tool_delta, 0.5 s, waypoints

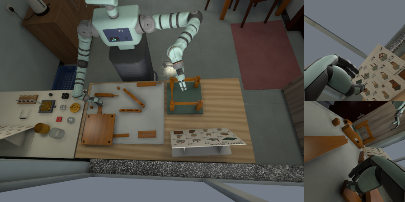R -593 1199 472, 24 93 -28, 97 -25 0, 8, tips 11 29 104, 18 50 105, 4 50 105. L 84 843 423, 23 89 -38, -13 42 90, 25, tips 13 -21 104, 18 -59 106, 3 -58 106. Base. Camera 2007, -11 92 37, 99 12 0

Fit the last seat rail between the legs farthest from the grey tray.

R538500493499501500504t503497501i500500500m500500500 L501500500t500501500i500500500 B500500500
